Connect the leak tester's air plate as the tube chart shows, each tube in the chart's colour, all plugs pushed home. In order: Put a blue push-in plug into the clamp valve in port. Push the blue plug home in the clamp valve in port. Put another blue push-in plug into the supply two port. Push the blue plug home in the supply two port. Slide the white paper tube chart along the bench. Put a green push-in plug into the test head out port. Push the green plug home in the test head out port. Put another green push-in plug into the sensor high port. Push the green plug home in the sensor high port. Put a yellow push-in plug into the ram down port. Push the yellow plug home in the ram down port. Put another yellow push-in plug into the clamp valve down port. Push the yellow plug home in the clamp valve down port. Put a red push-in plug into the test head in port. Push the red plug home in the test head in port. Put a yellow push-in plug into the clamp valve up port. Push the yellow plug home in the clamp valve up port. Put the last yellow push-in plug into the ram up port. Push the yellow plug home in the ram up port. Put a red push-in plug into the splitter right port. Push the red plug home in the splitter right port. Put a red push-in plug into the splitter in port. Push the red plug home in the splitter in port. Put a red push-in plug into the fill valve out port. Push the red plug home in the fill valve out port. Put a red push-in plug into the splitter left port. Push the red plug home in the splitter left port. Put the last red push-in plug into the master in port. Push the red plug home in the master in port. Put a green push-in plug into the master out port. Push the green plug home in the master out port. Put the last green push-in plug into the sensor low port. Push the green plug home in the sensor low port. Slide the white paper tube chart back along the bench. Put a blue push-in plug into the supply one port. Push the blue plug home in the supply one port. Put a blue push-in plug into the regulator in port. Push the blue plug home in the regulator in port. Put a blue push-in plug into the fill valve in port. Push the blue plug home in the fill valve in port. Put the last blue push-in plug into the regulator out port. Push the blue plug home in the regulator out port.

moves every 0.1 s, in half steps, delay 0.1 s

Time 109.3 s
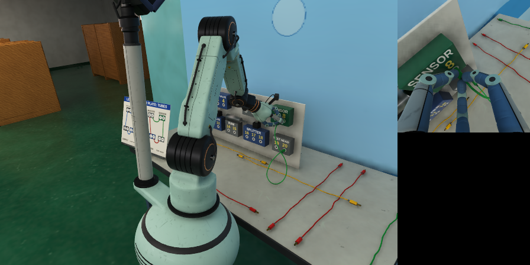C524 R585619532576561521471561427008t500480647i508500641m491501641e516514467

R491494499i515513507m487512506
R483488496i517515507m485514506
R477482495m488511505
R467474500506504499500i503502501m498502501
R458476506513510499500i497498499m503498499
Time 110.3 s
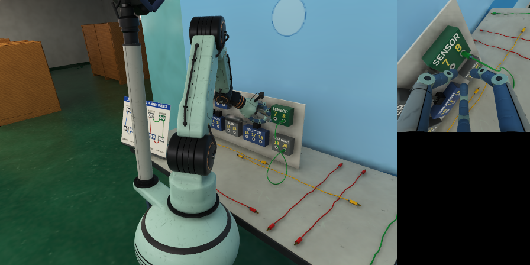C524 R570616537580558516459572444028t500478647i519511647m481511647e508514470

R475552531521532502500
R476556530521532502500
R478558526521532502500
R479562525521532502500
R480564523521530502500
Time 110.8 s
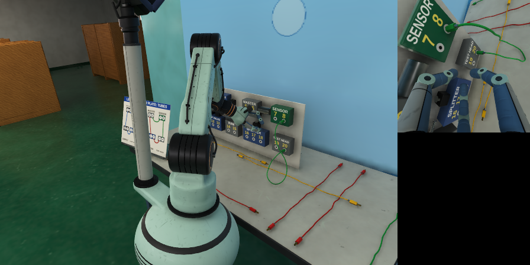C524 R563630545582557503445579473028t500478647i519511647m481511647e506528487

R481564521521530502500
R482566520522530503500
R486568517522530503500
R490566515522530503500
R491566513522530503500
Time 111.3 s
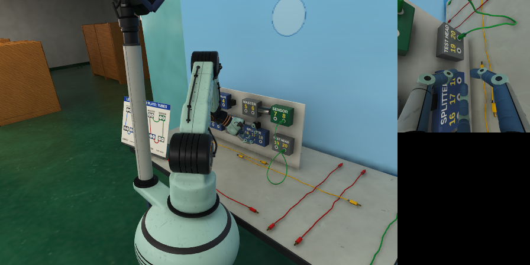C524 R558648550580559490441580506028t500478647i519511647m481511647e504545500

R494566513521530502500
R501562510519526500500
R507552507516522501500
R511538502512516500500
R510526499507512500500
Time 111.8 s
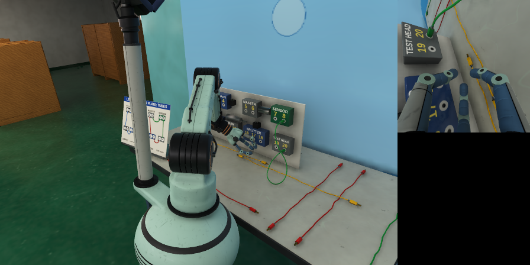C524 R557665553575563481446576536028t500478647i519511647m481511647e506560507

R506514499
hold
hold
hold
R517516492
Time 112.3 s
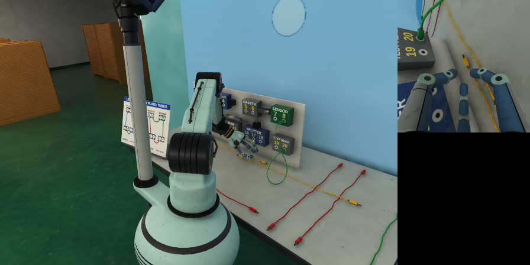C524 R559669553574563479448575541028t500478647i519511647m481511647e507564508

R534532484
R544542481500502500500
R544540484
R536532485
R525522490
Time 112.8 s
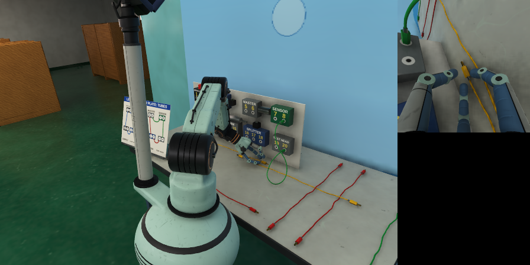C524 R568678549574563478448575541027t500478647i519511647m481511647e512569509

R513512494
R506508499
Ri503505502
R503504499500500500500i503507502
Ri504508503
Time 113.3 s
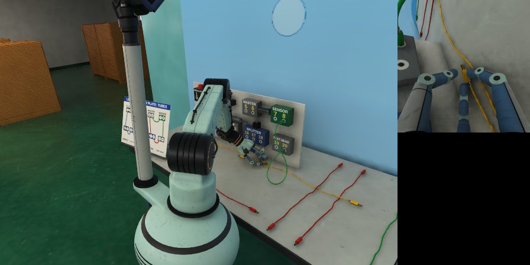C524 R570679548574564478448575541024t500478647i516506645m481511647e514571509

Rt500510500i499503502m509495500
Rm521488489
Ri483493495m521487487
R500504500i478491486m521488485
Rm521491484
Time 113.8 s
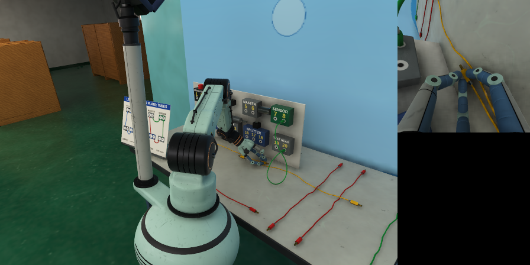C524 R570679548574564478448575541007t500488647i514503646m492500642e514571508

Rm523495483
Rt500502499i481496488
Rt500503498m522496484
Rt500504498i480497488
Rt500505498
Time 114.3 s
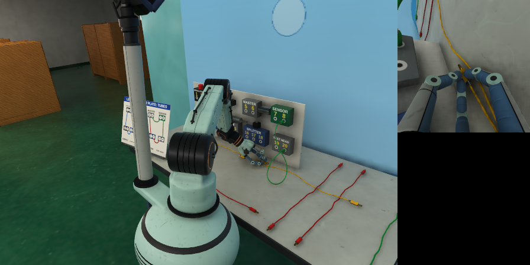C524 R570680548574563478448575541007t500487647i514501644m492499641e514571509

hold
hold
R498490499
R497480498
R489472491
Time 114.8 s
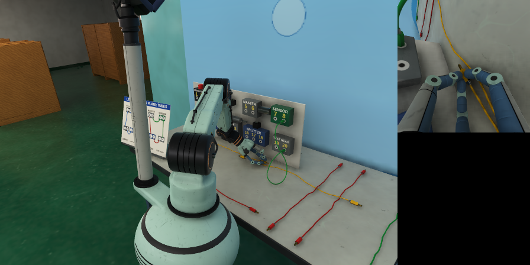C524 R570678548574563478448575541006t500488647i514502644m492499642e514571508

R482472483
R487480487
R496494495
hold
hold
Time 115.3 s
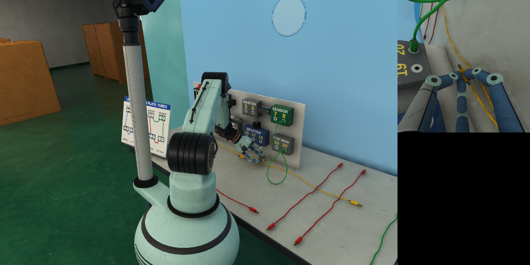C524 R568674546574563478448575541006t500488647i514502644m492499642e513564507

R496508495
R492518490
R484524485
R480524482
R486516488
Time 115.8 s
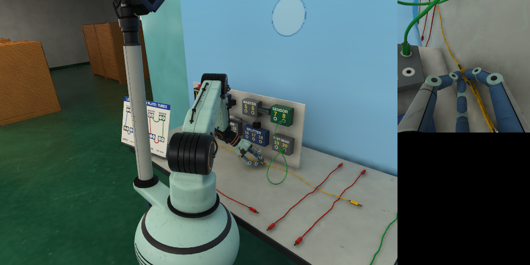C524 R565677543574563478448575541006t500488647i514502644m492499642e512566508

hold
hold
R500500500
Rt500499500i485495491m516495488
R497498501t500499500i494499498m506499497
R492494502i501501500m499501500
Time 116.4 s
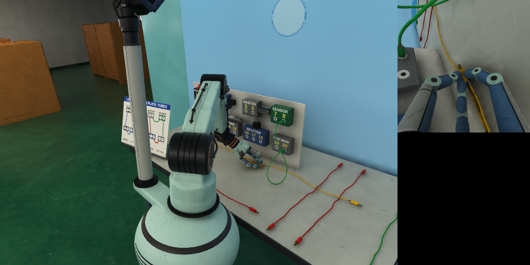C524 R564679542574563478448575541007t500487647i514501644m492499641e511566508

R485486505t500498500i503502501m497502501
R480480506t500495500i504503500m496503500
R473472511496502502500t500493500i504506501m493507503
R471464519492506504500i501505502m494507504
R471456529489514510500i500505502m495507504
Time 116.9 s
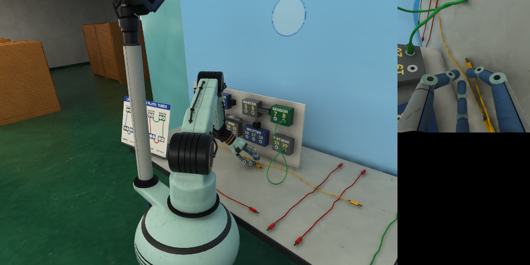C524 R559673544573564476448575540018t500481647i518506645m487504643e508563508

R479458532488520514500
R488474526489520517500m498503501
R497490515492516516500i500501500
R504502508494512513500
R509508501497508508500
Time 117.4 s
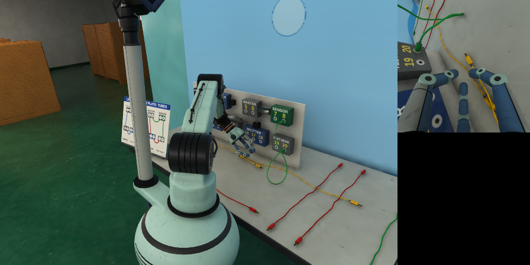C524 R554666550561569461445572542024t500480647i518510646m483509646e508566509

R506508499498504503500
hold
hold
hold
R512516486500506500500
R520536473500510500500
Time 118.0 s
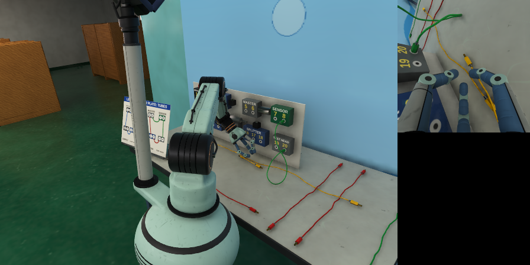C524 R555668550557571457444571542024t500480647i518510646m483510646e510569509

R528546465500510500500
R525544466500508500500
R520536473500508500500
R517526482
R508514491
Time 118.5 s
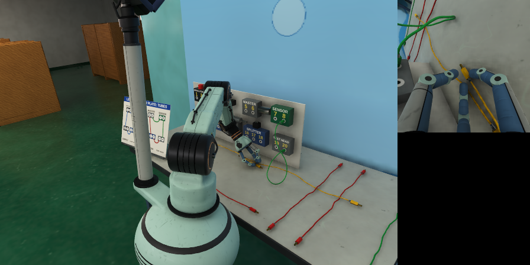C524 R561677542553570453447571546024t500480647i518510646m483510646e515574509

hold
Ri501502501m499502501
hold
Rt500508500i490496501m509496501
Ri482490492m519491492
Ri484491492m517492492
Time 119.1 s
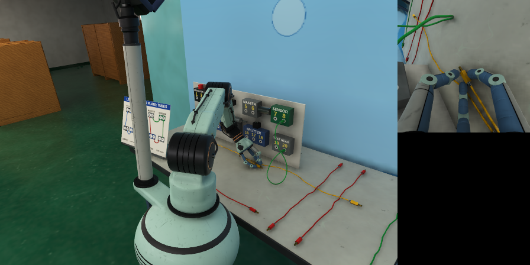C524 R562679541553570453448571547020t500482647i516508647m484508647e516575509

Ri489497494m512497494
Rt500501500i490501496m509501496
hold
hold
hold
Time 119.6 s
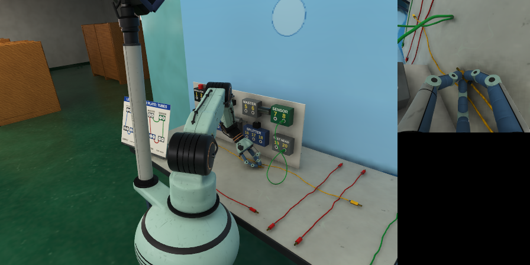C524 R562680541553570452448571547006t500488647i510503645m490504645e516575509

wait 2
R500490500
R500480500
R498468496
R494462494
R495472497
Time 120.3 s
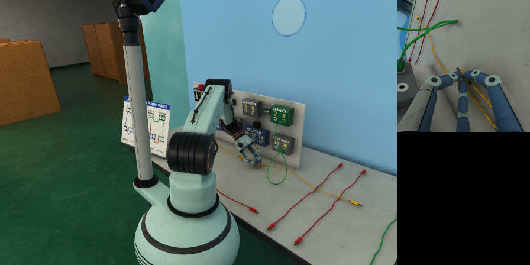C524 R562674540553570453448571547006t500488647i510503645m490504645e516571508

R498492499
hold
hold
R496480495
R489458491500496500500
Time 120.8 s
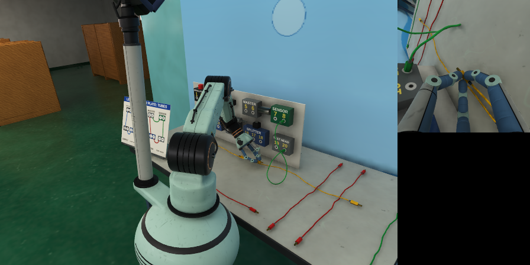C524 R561672540553570452448571547006t500488647i510503645m490504645e515568508

R477442480497492501500
R464436467492490502500
R449440450486490503500
R437452435480488501500
R430468425474486502500
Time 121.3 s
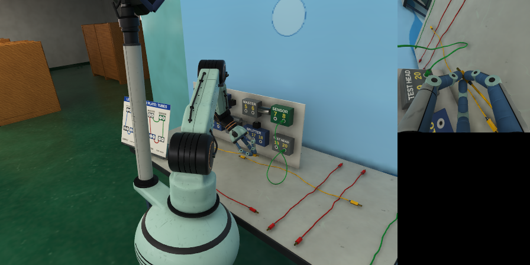C524 R552656531556568453443573538006t500488647i510503645m490504645e510552502

R430480421473486504500
R435488414471488505500
R441494411469490504500
R446498404468492505500
R451498403470496506500
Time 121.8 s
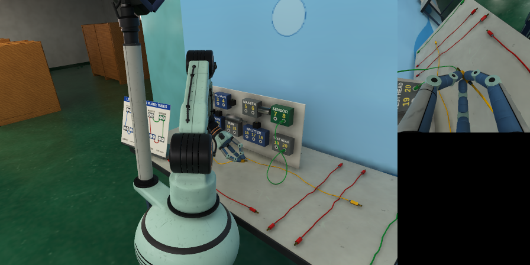C524 R535652508561556444438578511006t500488647i510504645m490504645e500542499

R455500401468498508500
R458500400467498507500
R454500405467494507500
R447498410467490510500
R440496427472484510500
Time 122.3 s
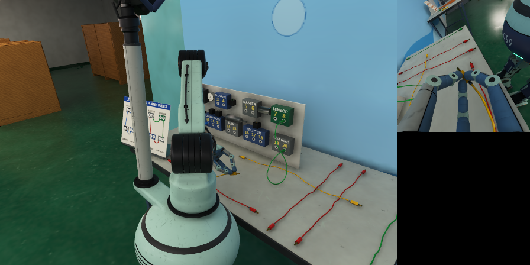C524 R523651481562542433434573484006t500488647i510504645m490504645e492541498

R433494449477476509500
R424492477487468508500
R426488504497468512500
R430486530506472516500
R438484555516476520500
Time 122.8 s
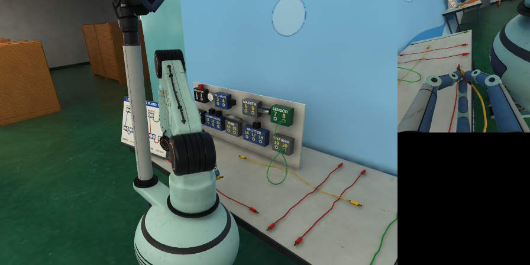C524 R507648473573539444435565460006t500488647i510504645m490504645e472539494

R450484572521482523500
R464484584524484525500
R476486592524482525500
R485486596522478521500
R493488594520476518500
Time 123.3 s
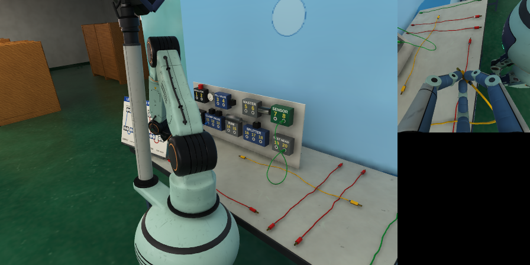C524 R494645496570564470430557458006t500488647i510504645m490504645e469526483

R499488593519472515500
R506490593521468512500
R511490593521468509500
R517492595520466506500
R524492595520466506500
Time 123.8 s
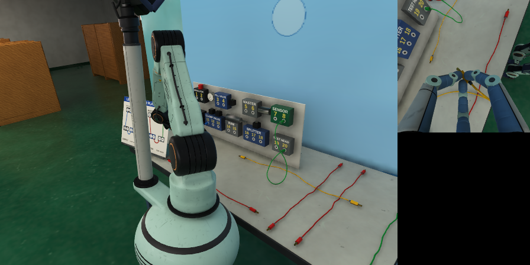C524 R495642522566575501435557450006t500488647i510504645m490504645e474522479

R529494598520468506500
R536496598520472506500
R543498595520476506500
R547502596518480505500
R552506592517484504500
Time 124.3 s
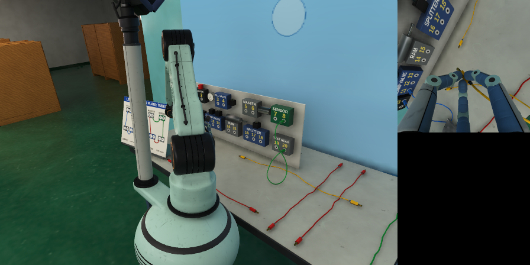C524 R503641549557576531446563445006t500488647i510504645m490504645e482522481

R556512589516488505500
R560520587513492506500
R564528585511494505500
R565538576509498504500
R561544567508500503500
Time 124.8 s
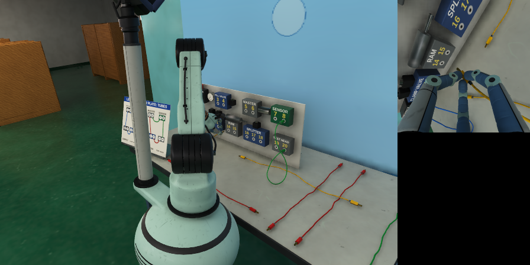C524 R519646574551574543447567448006t500488647i510504645m490504645e492530490

R551542550506500502500
R537536534504502501500
R523526520
R512514510
R505506503
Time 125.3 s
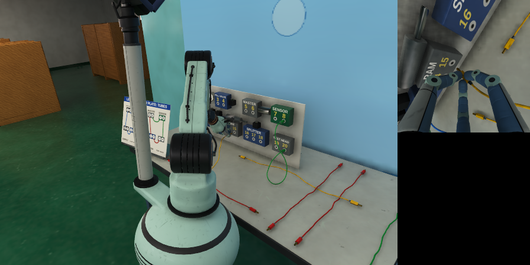C524 R529654584551573545446568451006t500488647i510504645m490504645e498542499

R502504501
hold
hold
R500500500
hold
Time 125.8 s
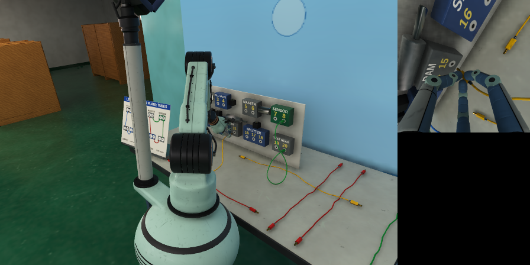C524 R529655585551573546446568451006t500488647i510504645m490504645e499543499

hold
hold
R506498506
R513496513500502500500
R516496515
R517498514
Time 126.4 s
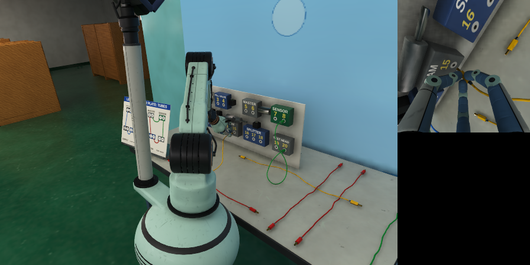C524 R531655586551573545446568451006t500488647i510504645m490504645e499543500

R516498513
R514500512
R512500510
R511500509
hold
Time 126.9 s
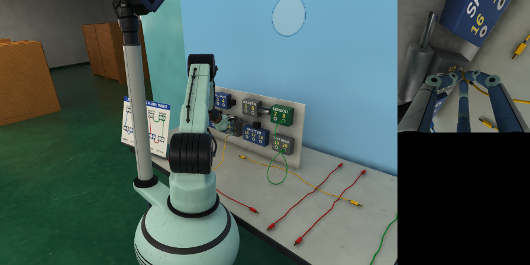C524 R534654589551573545445568451007t500488647i510505645m490506645e501545501

R505500503
hold
hold
Ri495499498m505498498
Ri499500500m501500500
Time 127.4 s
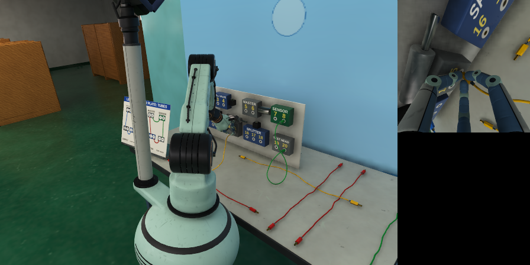C524 R535654590551573545445568451008t500488647i510505645m490507645e501546501

Rt500498500i502501500m498501500
R502500501t500495500i504502500m496502500
Rt500495500m496502500
hold
Rt500496501m499501500
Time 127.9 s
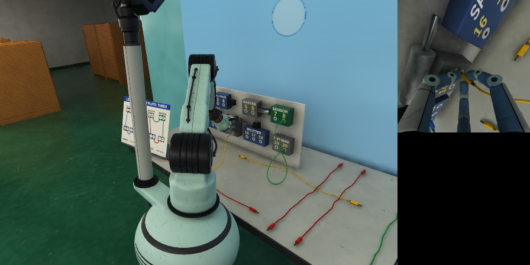C524 R535654590551573545445568451014t500485646i513507646m487508645e501546501

Rm501500500
R498500499
R495498497501500498500t500496501
R492500495
R488504490504498498500
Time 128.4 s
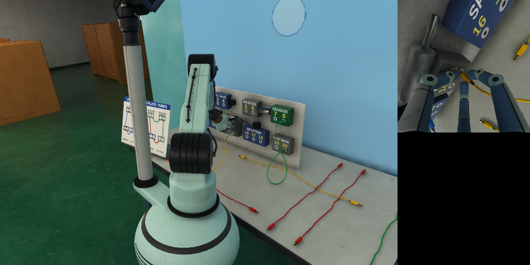C524 R534654590551573546446569452018t500482647i514507646m487509646e501545501

R486508488i501501500m499500500
R488510490502500497500t500501500i501501501m498500501
R493508493
Ri501501501
Rm499500500
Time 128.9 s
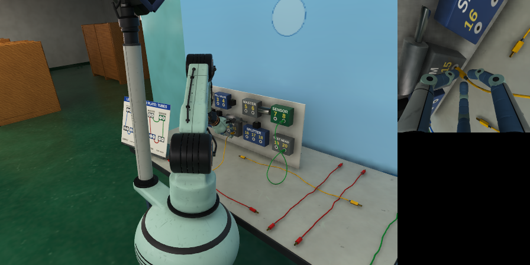C524 R532656587553571547448571453020t500481647i515508647m485509646e499545501

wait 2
Ri482490491m517490492
Ri478488486m521488486
Ri480489486m521488485
Ri480490484m520490484
Ri478493483m522493483
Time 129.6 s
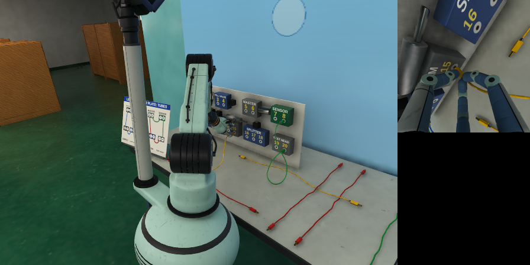C524 R531656587553571547448571452006t500482647i507501642m492501642e499545501

Ri478494484m522495484
hold
hold
Ri478495484
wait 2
R507502507
R512504510
R519504515
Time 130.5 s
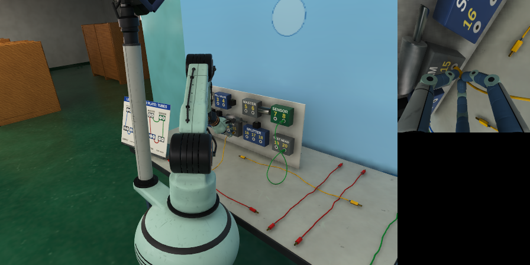C524 R531656587552571547447570452006t500482647i507500642m492500641e499545501

R523504520
R523504520
R524502518
R523502520
R520500518
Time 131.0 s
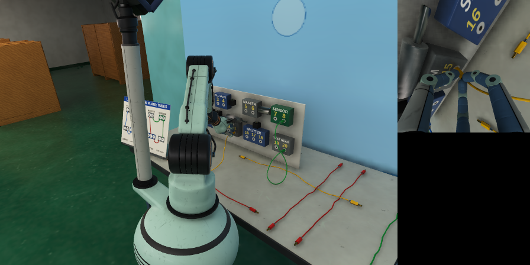C524 R533656589552571547448570452007t500482647i508502641m492502641e500547502

R509504508
R501506498
R501506498
hold
hold
